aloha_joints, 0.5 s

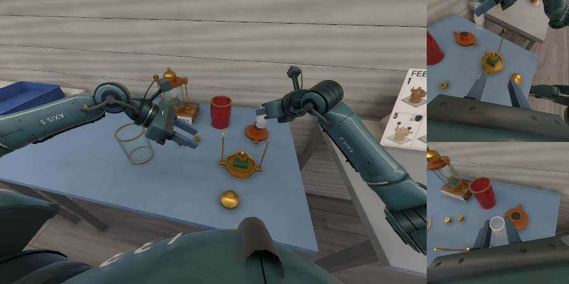R joints 55 24 -44 100 -137 72 16, 598 -51 193, 65 44 -62, 57 -82 2, 29. L joints 61 70 -59 124 -76 52 -25, 415 148 191, 25 -72 -65, -94 -33 1, 47. Torso joints 357. Base. Head 13 44. Camera 109 18 489, 70 16 -70, 22 -98 0
[1.070, 1.229, -1.028, 2.168, -1.328, 0.909, -0.439, 0.43, 0.957, 0.426, -0.764, 1.748, -2.390, 1.250, 0.284, 0.26, 0.357, 0.000, 0.000, 0.000, 0.223, 0.769]

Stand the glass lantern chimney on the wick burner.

[1.070, 1.230, -1.027, 2.168, -1.328, 0.909, -0.439, 0.43, 0.857, 0.432, -0.844, 2.082, -2.537, 1.401, 0.509, 0.21, 0.357, 0.000, 0.000, 0.000, 0.224, 0.768]
